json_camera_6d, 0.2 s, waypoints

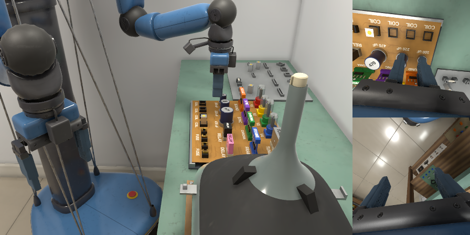R -215 92 562, 2 86 51, 66 -39 64, 94. L 124 -82 900, 2 87 50, 14 -50 86, 29. Base. Camera 1221, -2 -86 -51
{"right": {"position": [-0.215, 0.092, 0.562], "rotation": [-0.749, -0.324, 0.577, 0.662, -0.392, 0.639], "gripper": 0.094}, "left": {"position": [0.124, -0.082, 0.900], "rotation": [-0.990, -0.056, 0.129, 0.139, -0.498, 0.856], "gripper": 0.029}, "base": [0.000, 0.000, 0.000]}

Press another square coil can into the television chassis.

{"right": {"position": [-0.215, 0.092, 0.562], "rotation": [-0.749, -0.324, 0.577, 0.662, -0.391, 0.639], "gripper": 0.094}, "left": {"position": [0.148, -0.107, 0.941], "rotation": [-0.981, -0.080, 0.175, 0.191, -0.501, 0.844], "gripper": 0.029}, "base": [0.000, 0.000, 0.000]}
